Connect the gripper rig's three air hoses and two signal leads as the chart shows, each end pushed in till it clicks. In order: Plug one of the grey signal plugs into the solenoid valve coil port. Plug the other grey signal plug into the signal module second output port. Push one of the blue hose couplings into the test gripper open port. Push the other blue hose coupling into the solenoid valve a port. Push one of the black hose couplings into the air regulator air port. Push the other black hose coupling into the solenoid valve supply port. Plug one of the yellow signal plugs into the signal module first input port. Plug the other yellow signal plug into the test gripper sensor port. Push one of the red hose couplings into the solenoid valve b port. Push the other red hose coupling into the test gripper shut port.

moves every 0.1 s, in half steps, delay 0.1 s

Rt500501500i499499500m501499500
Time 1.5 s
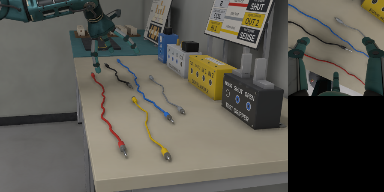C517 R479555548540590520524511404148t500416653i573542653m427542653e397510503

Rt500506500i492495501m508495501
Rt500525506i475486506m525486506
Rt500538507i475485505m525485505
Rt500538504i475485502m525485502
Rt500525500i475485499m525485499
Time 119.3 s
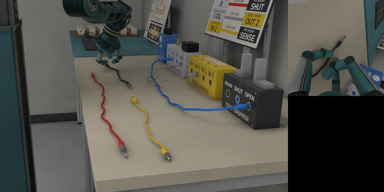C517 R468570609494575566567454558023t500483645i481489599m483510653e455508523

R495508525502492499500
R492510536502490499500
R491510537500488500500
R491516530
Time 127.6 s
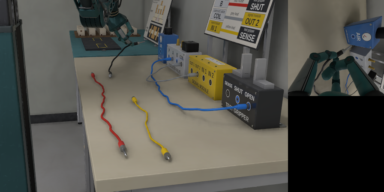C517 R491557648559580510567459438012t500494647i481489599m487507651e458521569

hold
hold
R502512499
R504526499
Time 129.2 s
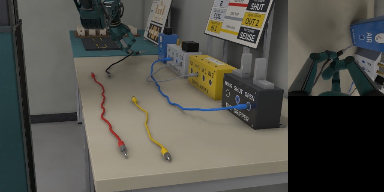C517 R494568648558581508567458438012t500494647i481489599m487507651e460522568

R543496510497502514500
R546496513495504515500
R545496511495504515500
R537494509499502510500
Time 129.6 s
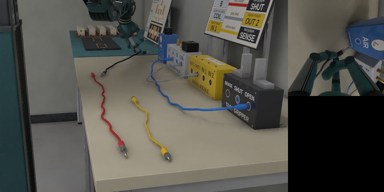C517 R503567651550587504569464437012t500494647i481489599m487507651e467514574

R525498505
R517498504
R513498501
R510500501
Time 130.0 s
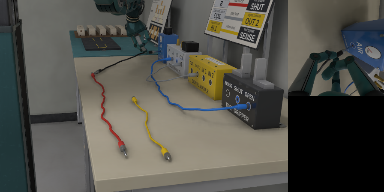C517 R509567652546589504570466437012t500494647i481489599m487507651e473507577

R508500502
R507500503
R506500501
hold
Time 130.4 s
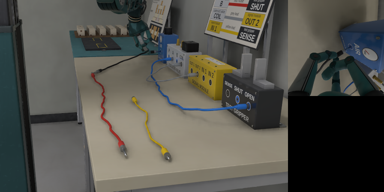C517 R511567652546589504570466437012t500494647i481489599m487507651e474506577

hold
hold
R506498501502500489500
R511498502503500479500
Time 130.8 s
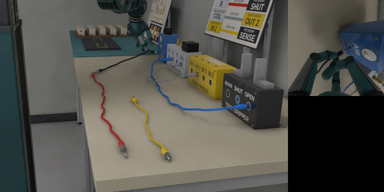C517 R511567653547588504569466436012t500494647i481489599m487507651e474505577

R514496503505500475500
R519496504505500475500
R522498505504500483500
R524498504
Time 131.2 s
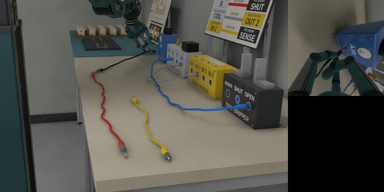C517 R513566653561579506563457436012t500494647i481489599m487508651e470510575

R527498504
R532498505
R537498505
R542498506
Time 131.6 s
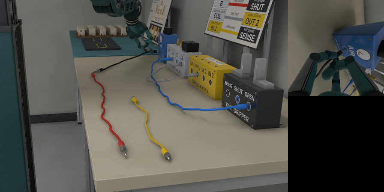C517 R514566654560579506563457436012t500494647i481489599m486508652e471509576

R547498506
R544500505
R533500503
R528498503
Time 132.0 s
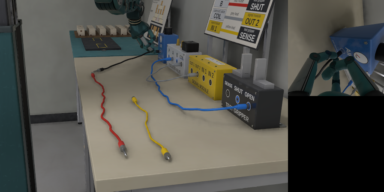C517 R517566654560580506563457436013t500495646i481489599m485509652e472506577

R520500501
R509500499
R501500497502500496500
R497500495
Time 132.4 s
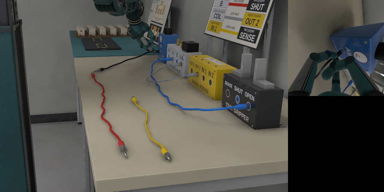C517 R516566654561579507563457435013t500495646i481489599m485508652e472508577

R497500495
R496500498
R496500498
hold
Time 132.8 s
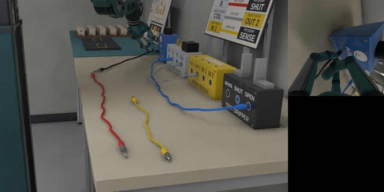C517 R516566654562578507562456435012t500495646i481489599m486508652e471510575

Rt500495499m498501500
Rt500492501m496502500
R498500497m494503500
Rt500492501
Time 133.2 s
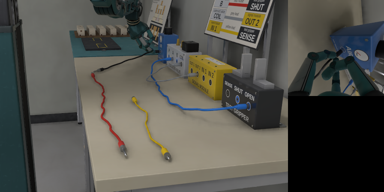C517 R515566654562578507562456435017t500490646i481489599m484509652e470510575

Rt500492500m499500500
Rt500493500m502499500
Rt500498499
hold
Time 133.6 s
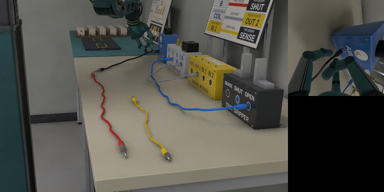C517 R516566653562578507562456435025t500481647i481489599m482511652e470510575

hold
Rt500501499
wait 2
R493482500
R482462498
R461446487500504500500
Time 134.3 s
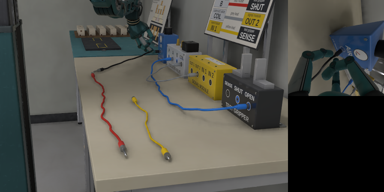C517 R515564653562578507562456435023t500483645i481489599m483510652e470511575

R441444476499512498500
R424460461498518497500
R418482448497520495500
R417496439497522495500
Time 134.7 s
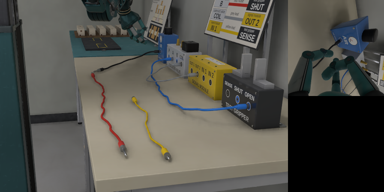C517 R504554649563578503557456431023t500483645i481489599m483510652e463517572

R419502438498522497500
R418504436499522498500
R420506435499520498500
R421510434498520497500
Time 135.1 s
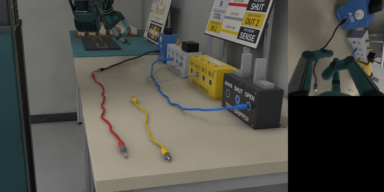C517 R486553635564576492545454423023t500483645i481489599m483510652e453526565

R421512434499518498500
R422518436499518498500
R424524435499518498500
R427530435500518500500
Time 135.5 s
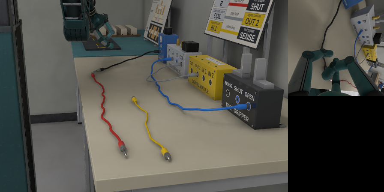C517 R469556621564575484534454418023t500483645i481489599m483510652e444532556

R432532439500516500500
R448528453502512499500
R465520468
R479510483500504500500
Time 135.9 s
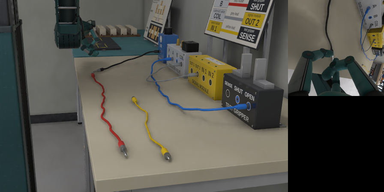C517 R455562608562575478525454414023t500483645i481489599m483510652e438537547

R490506492
hold
hold
hold
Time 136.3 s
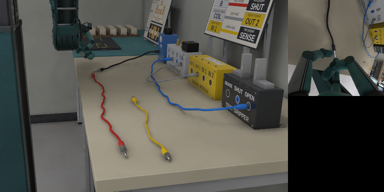C517 R452564605562575477523454414023t500483645i481489599m483510652e437538545

R502504499506500501500
R503506498514500503500
R504508499519500504500
R504510499522498505500
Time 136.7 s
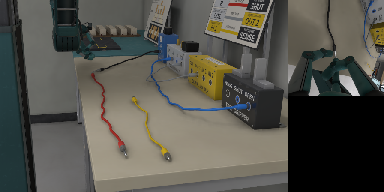C517 R452565605561577480523459412023t500483645i481489599m483510652e438539543

R504512499523498506500
R504512499523498506500
R506514501525498505500
R506514501527498504500
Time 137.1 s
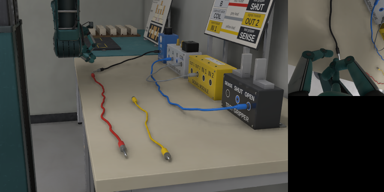C517 R453567606558582494526475407023t500483645i481489599m483510652e441543535

R506514498527498504500
R506516498525498505500
R505522497517500504500
R504526495
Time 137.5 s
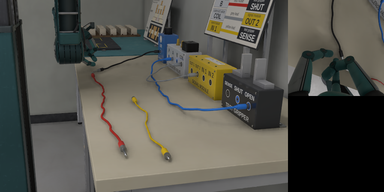C517 R454570606554583511528495404023t500483645i481489599m483510652e444546524

R506520494
R509510492
R513504487
R517500482
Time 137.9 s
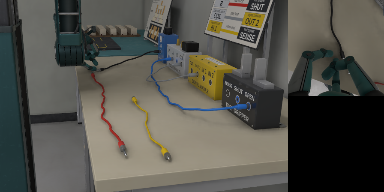C517 R455574605554583513527497404023t500483645i481489599m483510652e445547520

R521500481
R522500483
R525500486
R526500488
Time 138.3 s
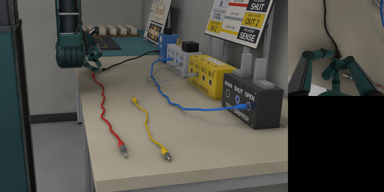C517 R460575601554583513527498404023t500483645i481489599m483510652e447547516

R525500491
R526500493
R528500496
R528500499
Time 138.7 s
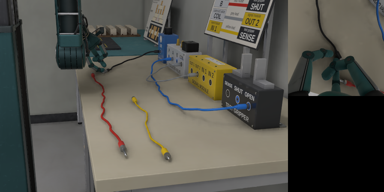C517 R465575599554583513527497404023t500483645i481489599m483510652e448547513

R527500501
R527500501
R527500504
R528498506
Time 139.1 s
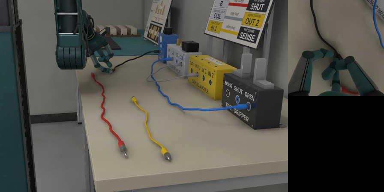C517 R471575599554583513527497404023t500483645i481489599m483510652e448547512

R525498510
R525500512
R524500515
R524500515
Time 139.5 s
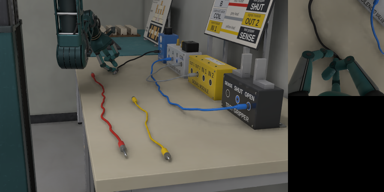C517 R477575601554583513527497404023t500483645i481489599m483510652e449547514

R521500517
R518500517
R510500512
hold
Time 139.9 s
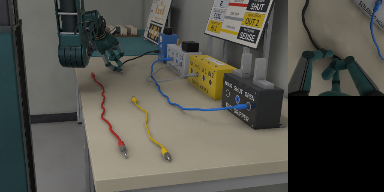C517 R481575605554583513527497404023t500483645i481489599m483510652e449547518

R500500500
hold
hold
hold
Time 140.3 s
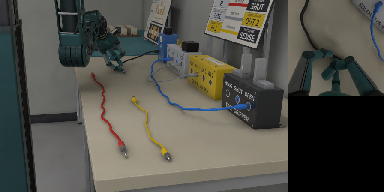C517 R482575606554583513527497404023t500483645i481489599m483510652e450547519

R491496497
R480490491
R474486479
R473482465
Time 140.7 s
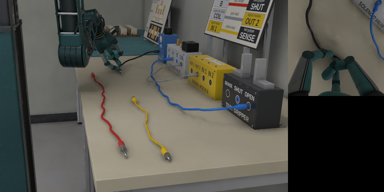C517 R479573604554583513527497404023t500483645i481489599m483510652e449547518

R476486451
R482492443
R491500446
R496502457
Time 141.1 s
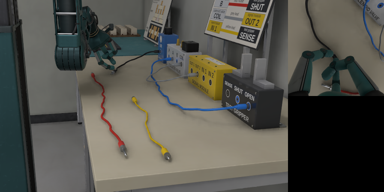C517 R474571593554583513528498404023t500483645i481489599m483510652e449547509

R499502477
hold
hold
hold
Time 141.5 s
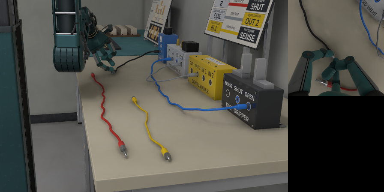C517 R474571589554583513527498404023t500483645i481489599m483510652e449547503

R502500499
hold
hold
hold
R489504517500506500500
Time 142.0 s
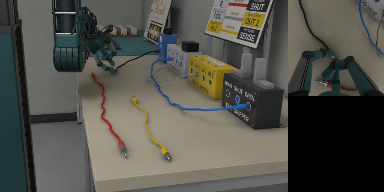C517 R474571589554583513527497404023t500483645i481489599m483510652e449547503

R480510532500514500500
R482514535500518500500
R495516529500518500500
R512512518500516500500
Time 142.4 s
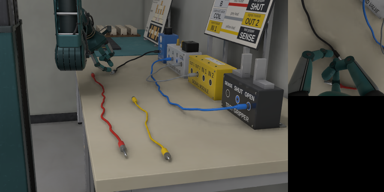C517 R472573594555583508519497402023t500483645i481489599m483510652e448547510

R526506507501514502500
R534500501501514502500
R536500500500514500500
R537500502499514498500
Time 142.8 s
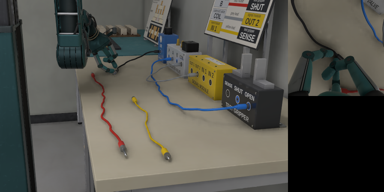C517 R476575596555583502508498400023t500483645i481489599m483510652e448547515

R537500505500514500500
R536500508500512500500
R534498509500510500500
R533498510500506500500
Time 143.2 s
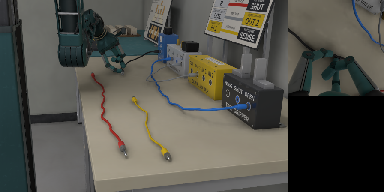C517 R484575597555583496497497400023t500483645i481489599m483510652e449547519

R528500510500504500500
R521500510
R513500508
hold
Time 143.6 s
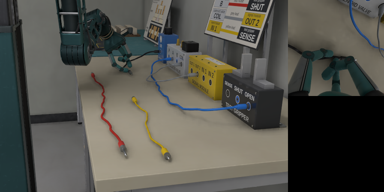C517 R490575599555584494494497400023t500483645i481489599m483510652e450546523

hold
hold
hold
hold
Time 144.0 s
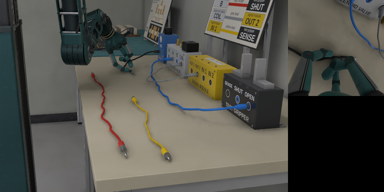C517 R491575600555583494494497400023t500483645i481489599m483510652e450546523

R504500499491508501500
R507502500481516503500
R509502499476518504500
R509502499476518504500
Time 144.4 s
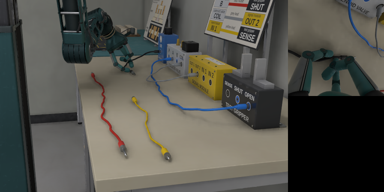C517 R492575599553583485488490401023t500483645i481489599m483510652e451545528

R508502497477518505500
R508502497477518508500
R509502496477518508500
R511502498478516507500
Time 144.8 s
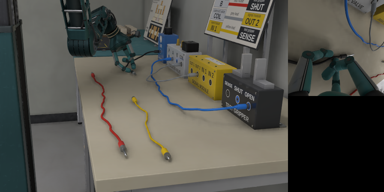C517 R493575598547581464476472407023t500483645i481489599m483510652e453541540

R508502497477516508500
R508504497479514509500
R506504498489510505500
R503506498497504502500
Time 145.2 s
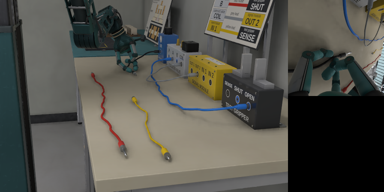C517 R495576597537575446468456416023t500483645i481489599m483510652e456536550

Rm500500501
hold
Rm499501502
Rm498501502
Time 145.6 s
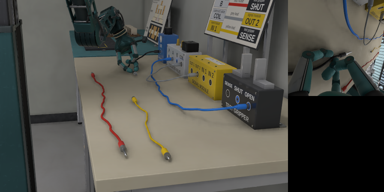C517 R495576597535575444466454418022t500483645i481489599m484509652e457535551

Rm497502502
Rm496502502
R501500494m495503502
R501498490m494503502
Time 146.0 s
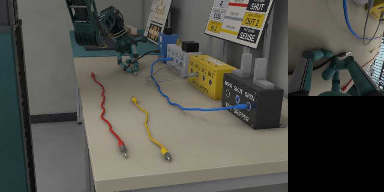C517 R495576597535575444466454418022t500483645i481489599m484509652e457535551

R502498484m494503502
R504498481m496502501
R503500479m499501500
R504502481m503498498
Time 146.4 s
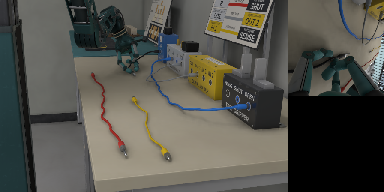C517 R496576594535575444467454418025t500483645i481489599m479512654e457537548

R503504486m506497497
R502506492m507496497
R502504496m504498499
R502502499m501499501
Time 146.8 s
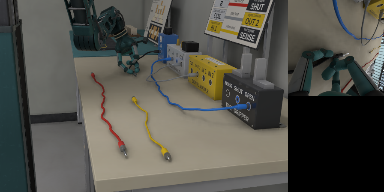C517 R496576591535575444467454418022t500483645i481489599m484509651e456538546

R500502500t500501499m498501502
Rt500501498m496502502
Rm493504503
Rt500499500m490506504
